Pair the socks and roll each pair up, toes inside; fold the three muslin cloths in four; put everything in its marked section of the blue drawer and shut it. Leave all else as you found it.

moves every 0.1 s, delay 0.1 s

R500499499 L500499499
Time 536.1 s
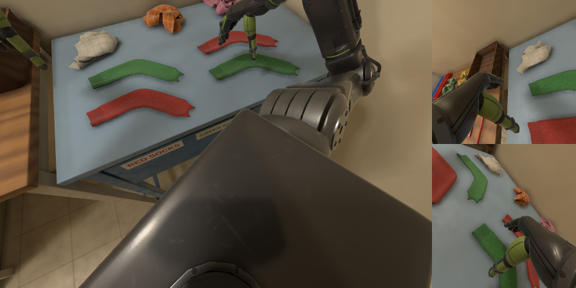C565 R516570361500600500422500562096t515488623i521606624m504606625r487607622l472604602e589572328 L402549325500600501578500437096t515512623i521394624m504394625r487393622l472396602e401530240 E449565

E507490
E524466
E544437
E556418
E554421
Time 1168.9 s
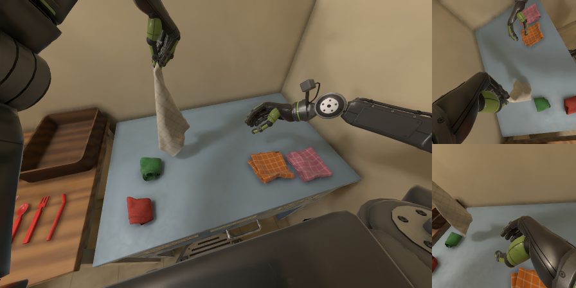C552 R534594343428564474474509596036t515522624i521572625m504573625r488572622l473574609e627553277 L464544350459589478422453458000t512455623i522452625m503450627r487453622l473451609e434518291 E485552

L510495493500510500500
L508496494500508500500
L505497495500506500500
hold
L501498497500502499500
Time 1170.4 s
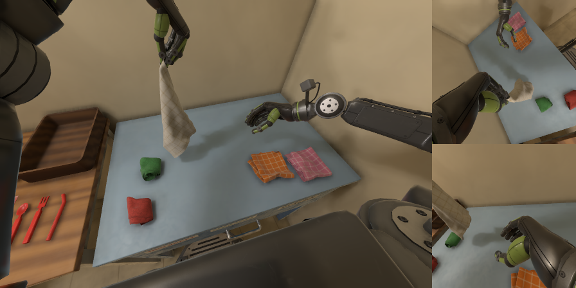C552 R534594343428564474474509596036t515522624i521572625m504573625r488572622l473574609e627553277 L468542348456588483417453469000t512455623i522452625m503450627r487453622l473451609e437516290 E485552

hold
hold
hold
hold
hold
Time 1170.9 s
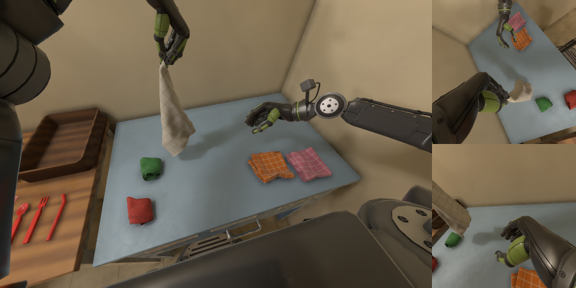C552 R534594343428564475474509596036t515522624i521572625m504573625r488572622l473574609e627553277 L468542348456588483417453469000t512455623i522452625m503450627r487453622l473451609e437516290 E485552

hold
hold
hold
hold
hold
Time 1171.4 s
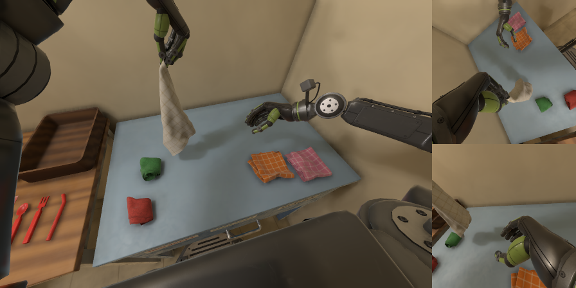C552 R534594343428564474474509596036t515522624i521572625m504573625r488572622l473574609e627553277 L468542348456588483417453469000t512455623i522452625m503450627r487453622l473451609e437516290 E485552

hold
hold
hold
hold
hold
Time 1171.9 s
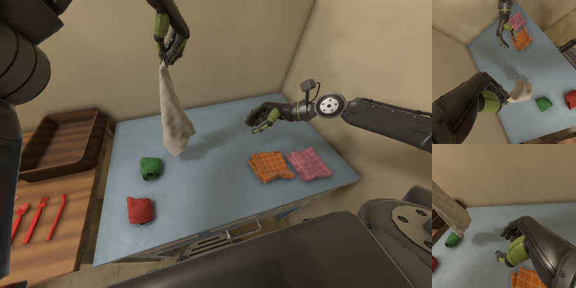C552 R534594343428564474474509596036t515522624i521572625m504573625r488572622l473574609e627553277 L468542348456588483417453469000t512455623i522452625m503450627r487453622l473451609e437516290 E485552

hold
hold
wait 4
Rt500493500i500506500m500506500r500507500l500507500 L499500498500501500500
R499498499500500501500t500489500i500511500m500510500r500511500l500508500 L500500497500503500500
R498498499m500509500 L500499497500505500500
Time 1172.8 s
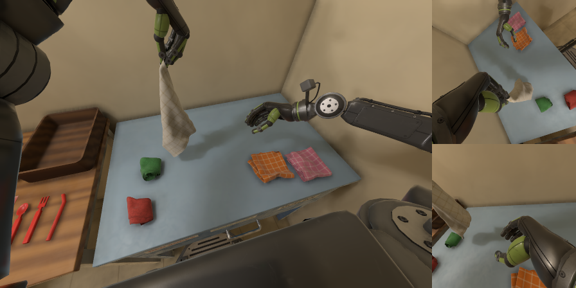C552 R534594343427564474474509596042t515519624i521575625m504576625r488576622l473578609e627553277 L468542348456588484417453470000t512455623i522452625m503450627r487453622l473451609e437516290 E485552

R498499499500500502500i500505500l500504500 L500498496500506500500e503497499
R497499499500500503500l500503500 L501499495500508500500e503495498
R497499500500500503500l500503500 L502499495500510500500e503497498
R497498500500500503500 L502499495500512500500
R496498500500500504500 L502499494500513500500
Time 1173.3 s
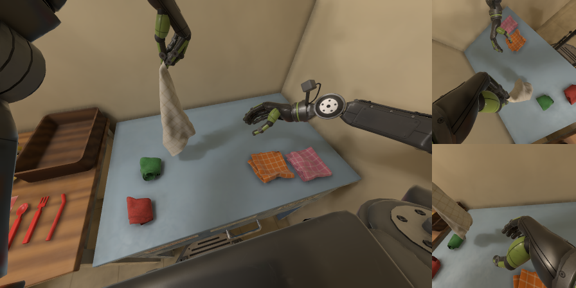C552 R532593344425560474473508596057t515511624i521583625m504583625r488583622l473585609e626553278 L469542347454588490414453482000t512455623i522452625m503450627r487453622l473451609e437514290 E485552

R496498500499500504500 L502499493500515500500
R496498500499500504500 L502499493500515500500
R495498500500500505500 L503499493500516499500
R495498499500500505500 L503499494500516499500e503497499
R496498499499501505500 L502499494500515500500e503494497
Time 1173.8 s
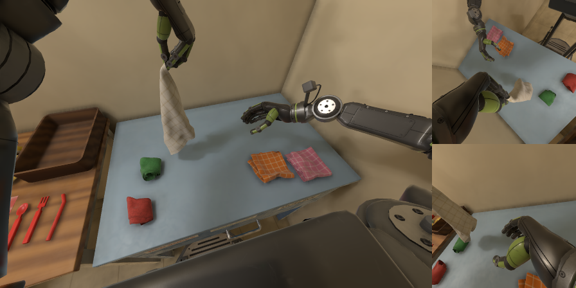C552 R531593344420554474473506596057t515511624i521583625m504583625r488583622l473586609e626554279 L471542345453588503412453504000t512454623i522452625m503450627r487453622l473451609e436515290 E485552

R496498500499501505500 L502498493500515500500e502496498
R495498500500500505500 L502498493499516500500
R495498500500500504500 L501499494499516500500
R495498501500500504500 L501500494500515500500
R495498501500500505500 L501499493500516500500e500497498
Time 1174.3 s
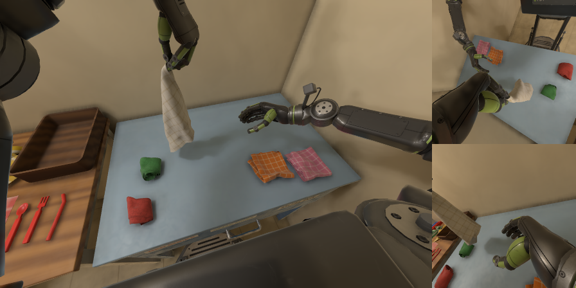C552 R528592345415546474473505596057t515511624i521583625m504583625r488583622l473586609e625555280 L473542343456588517418453533000t511454623i522452625m503449627r487453622l473451609e436514289 E485552

R495498500499500505500 L501499493500516500500e501494497
R495498500500501504500 L501499494500515500500e501496498
R495498500500501504500 L501499494500515500500e501499500
R495498500500500505500 L501499494500516500500e501501500
R495498501499500505500 L501499494500516500500e500501500
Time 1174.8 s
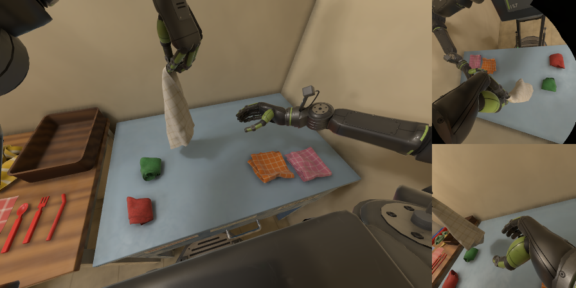C552 R526592346412539474473503596057t515511624i521583625m504583625r488583622l473586609e625557281 L474542341462588528429453553000t511454623i522452625m503449627r487453622l473451609e435512288 E485552

R495498500499500504500 L499499495499516500500e500501500
R495497500500500505500 L498500495499515500500
R494498500500499505500 L498500496500515500500t510461475
R494498500499499505500 L498500496500515500500e500498498
R495498500499500505500 L499499495500515500500e501494496
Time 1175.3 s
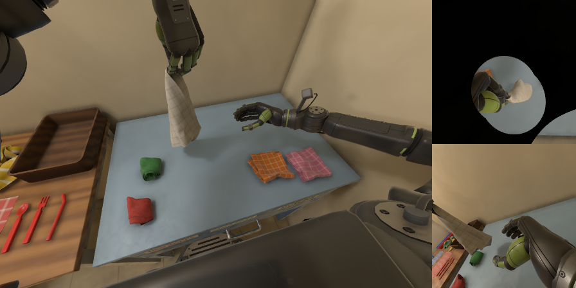C552 R523591347409531473472502596057t515511624i521583625m504583625r488583622l473586609e624560283 L475542339472588538448453571000t511454623i522452625m502448628r487453622l473451609e434512288 E485552

R496499500499500505500 L499499496500514500500e501496498
R496498500500499505500 L500498496500514499500e501500500
R496498500500499505500 L499499497500513499500e500500500
R496499500499499504500 L499500497500511500500
R497499500499499503500 L499499497500508500500e503495499
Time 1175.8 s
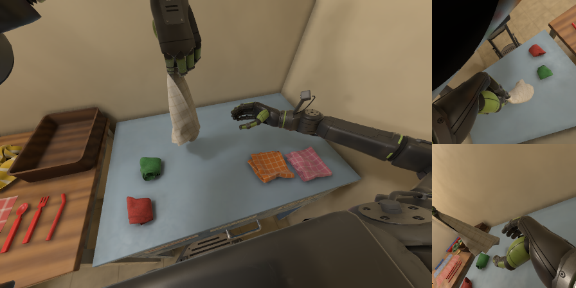C552 R521590347407522471471500596057t515511624i521583625m504583625r488583622l473586609e622567283 L476542338484588544469453583000t511453623i522452625m502448628r487453622l473451609e433510287 E485552

R498499499500499502500 L499499498500506500500
R498498499500500502500e498509499 L499498498500505500500
Re498509498 L500499497500503500500
R499499499 L500499498500502500500
hold
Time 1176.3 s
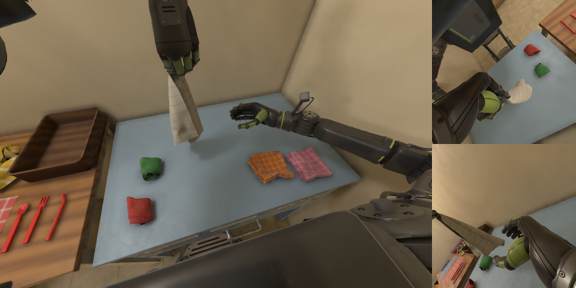C552 R520590348406517470470500595057t515511624i521583625m504583625r488583622l473586609e621572283 L476542338488588545479453586000t511453623i522452625m502448628r487453622l473451609e433509286 E485552

hold
L499499498
hold
hold
hold
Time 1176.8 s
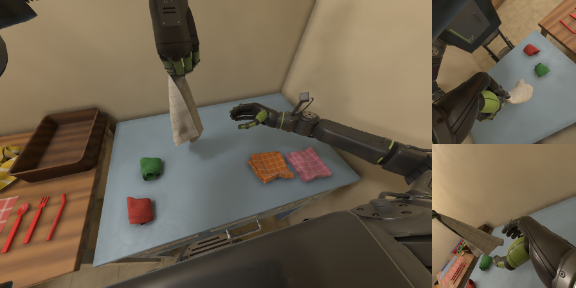C552 R520590348406517470470500595057t515511624i521583625m504583625r488583622l473586609e621572282 L476542338489588545479453586000t511453623i522452625m502448628r487453622l473451609e433509286 E485552

hold
hold
hold
hold
hold
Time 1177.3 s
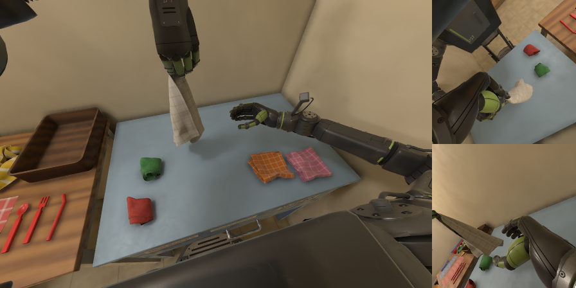C552 R520590348406517470470500595057t515511624i521583625m504583625r488583622l473586609e621572282 L476542338489588545479453586000t511453623i522452625m502448628r487453622l473451609e433509286 E485552

hold
hold
hold
hold
hold
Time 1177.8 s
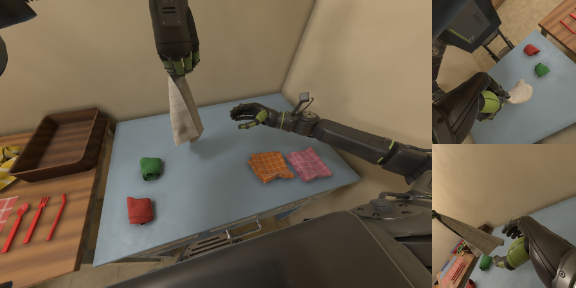C552 R520590348406517470470500595057t515511624i521583625m504583625r488583622l473586609e621572282 L476542338489588545479453586000t511453623i522452625m502448628r487453622l473451609e433509286 E485552

hold
hold
R497499498t500511500i500489500m500489500r500489500l500489500
R495499497t500507500i500497500m500499500r500494500l500494500
R492499495t501520497i500490499m500495499r500495500l500495500
R489500494501499499500t500503500i500495500m500495500r500496500l500496500e497508502
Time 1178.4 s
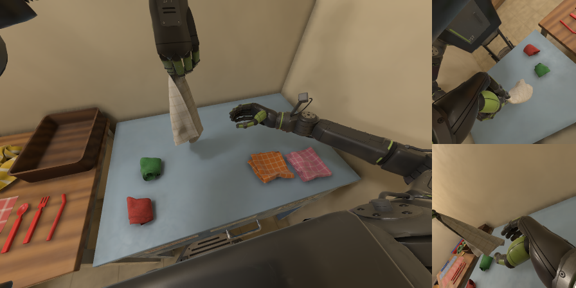C552 R519590347406517470470500595044t515518624i521577625m504578625r488576622l473578609e621573283 L476542338489588545479453586000t511453623i522452625m502448628r487453622l473451609e433509286 E485552

R485501493t499502500i500496500m500495500l500495500e495511503
R482501492i500498501m500496501e494511504
R479501490500499499500t500509499i500495500m500498500e493510506
R477502489t502524493i500487497m500494498e493509507
R476501489501499499500t501505499i500496499m500497499
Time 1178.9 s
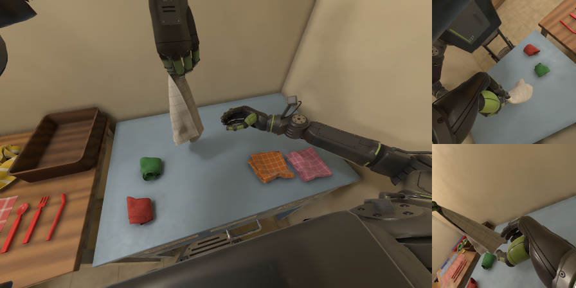C552 R509592343407519469468500595021t515532622i521566625m504571625r488572622l473574609e618578285 L476542338489588545479453586000t511453623i522452625m502448628r487453622l473451609e434509286 E485552

R477501489501499499500t500490502i500505500m500500501
R479501490500499499500t499484504i500508502
R481501491m500502501
R484501492
R487500493501499499500
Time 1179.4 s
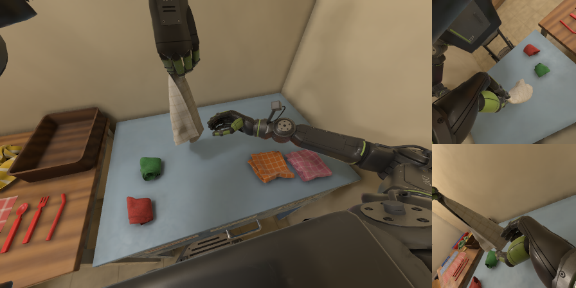C552 R499593338408520468467500594033t515523624i521571626m504571626r488572622l473574609e615578290 L476542338489588545479453586000t511453623i522452625m502448628r487453622l473451609e434509286 E485552

R491500495
R494500497
hold
hold
hold
R498499498
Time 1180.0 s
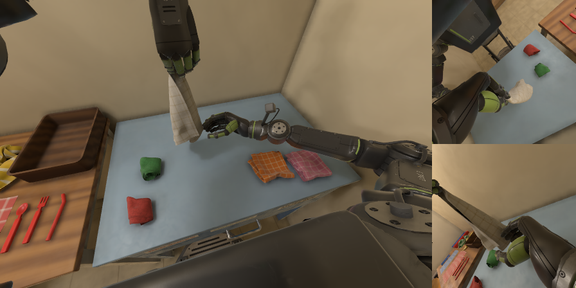C552 R496593337408521467466499594033t515523624i521571626m504571626r488572622l473574609e613577293 L476542338489588545479453586000t511453623i522452625m502448628r487453622l473451609e434509286 E485552

R496499498
R494500497
R492500496
R490501495
R488501495499500500500
